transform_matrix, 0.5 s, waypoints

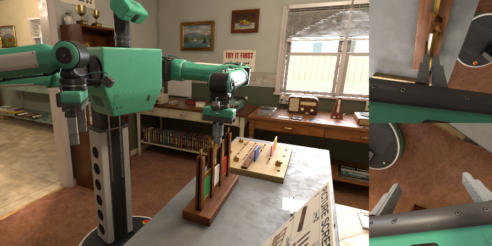R 436 -412 320, 0 0 -100, 82 -58 0, 110. L 591 27 233, 0 -1 -100, -96 -29 1, 5. Base. Camera 1106 -704 527, -66 71 -25, 73 68 1
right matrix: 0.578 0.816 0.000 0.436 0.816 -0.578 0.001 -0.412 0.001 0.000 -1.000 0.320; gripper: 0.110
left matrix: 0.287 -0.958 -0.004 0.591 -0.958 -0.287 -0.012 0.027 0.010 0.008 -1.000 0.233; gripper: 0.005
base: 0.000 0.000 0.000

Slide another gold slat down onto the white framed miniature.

right matrix: 0.578 0.816 0.000 0.437 0.816 -0.578 0.000 -0.412 0.000 0.000 -1.000 0.320
left matrix: 0.287 -0.958 -0.006 0.592 -0.958 -0.287 -0.010 0.027 0.008 0.008 -1.000 0.176; gripper: 0.000
